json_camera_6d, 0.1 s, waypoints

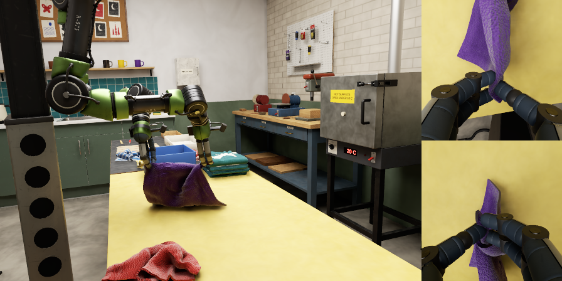R -11 73 1077, 16 95 27, -7 29 -96, 0, tips 0 -15 142, 12 -4 144, -12 -2 146. L -213 79 1095, 16 95 28, -7 29 -95, 0, tips 0 11 145, 12 -3 147, -12 -3 147. Base. Camera 1227, -4 -98 -17
{"right": {"position": [-0.011, 0.073, 1.077], "rotation": [0.985, -0.137, -0.108, -0.065, 0.286, -0.956], "gripper": 0.000, "thumb": [0.000, -0.015, 0.142], "index": [0.012, -0.004, 0.144], "middle": [-0.012, -0.002, 0.146]}, "left": {"position": [-0.213, 0.079, 1.095], "rotation": [0.985, -0.132, -0.109, -0.067, 0.291, -0.954], "gripper": 0.000, "thumb": [0.000, 0.011, 0.145], "index": [0.012, -0.003, 0.147], "middle": [-0.012, -0.003, 0.147]}, "base": [0.000, 0.000, 0.000]}

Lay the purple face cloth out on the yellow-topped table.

{"right": {"position": [-0.009, 0.120, 1.046], "rotation": [0.988, -0.111, -0.103, -0.066, 0.299, -0.952], "gripper": 0.000, "thumb": [0.000, 0.003, 0.134], "index": [0.012, -0.017, 0.136], "middle": [-0.012, -0.020, 0.135]}, "left": {"position": [-0.211, 0.127, 1.064], "rotation": [0.989, -0.107, -0.105, -0.068, 0.304, -0.950], "gripper": 0.000, "thumb": [0.000, -0.014, 0.131], "index": [0.012, 0.018, 0.136], "middle": [-0.012, 0.017, 0.136]}, "base": [0.000, 0.001, 0.000]}
